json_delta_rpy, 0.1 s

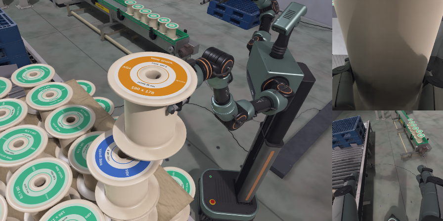R 353 -523 1576, 54 -55 -63, -76 -64 -9, 126, tips 0 -75 146, 12 74 147, -12 74 147. L 606 703 1767, 70 72 4, -72 70 3, 120, tips 0 72 145, 12 -67 148, -12 -64 147. Camera 565 1143 2112, 1 -74 -67, -100 -7 6

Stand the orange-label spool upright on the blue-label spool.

{"left": {"position": {"x": 14.3, "y": 11.3, "z": -2.6}, "rotation": {"roll": 0.0, "pitch": -0.1, "yaw": -1.2}, "grip": 0.83}}
